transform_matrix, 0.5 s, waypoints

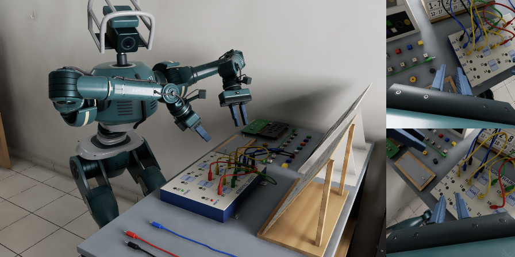R 425 59 147, 24 58 -78, 93 -36 1, 22. L 439 232 158, 52 -18 -84, -35 -94 -1, 22. Base. Camera 1209 -728 600, -68 64 -36, 68 73 0
right matrix: 0.277 0.931 0.238 0.425 0.729 -0.365 0.579 0.059 0.626 0.013 -0.780 0.147; gripper: 0.022
left matrix: 0.781 -0.352 0.515 0.439 -0.301 -0.936 -0.183 0.232 0.547 -0.013 -0.837 0.158; gripper: 0.022
base: 0.000 0.000 0.000

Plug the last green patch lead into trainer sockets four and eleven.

right matrix: 0.368 0.872 0.323 0.360 0.659 -0.490 0.571 0.089 0.656 0.003 -0.755 0.147
left matrix: 0.794 -0.552 0.255 0.424 -0.529 -0.834 -0.157 0.346 0.299 -0.010 -0.954 0.206
